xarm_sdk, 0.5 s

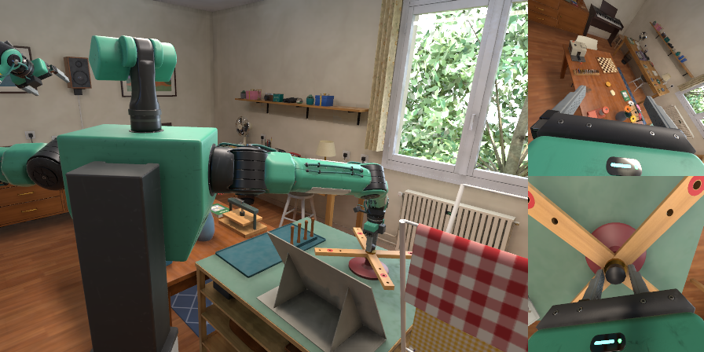R 531 -752 112, 1 0 -100, 79 -62 0, 45. L 467 514 747, 90 0 -44, 19 -89 41, 110. Base. Camera -722 -315 786, 96 3 -29, 4 -100 3
right.set_servo_cartesian([530.7, -752.1, 112.4, 179.7, -0.1, 52.0])
right.set_gripper_position(349)
left.set_servo_cartesian([466.9, 513.6, 746.7, 136.7, -53.3, 49.4])
left.set_gripper_position(850)
base.move(0.0, 0.0, 0.0)

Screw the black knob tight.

right.set_servo_cartesian([530.6, -752.0, 111.4, 179.8, -0.1, 114.1])
left.set_servo_cartesian([467.3, 513.6, 746.5, 136.6, -53.3, 49.4])
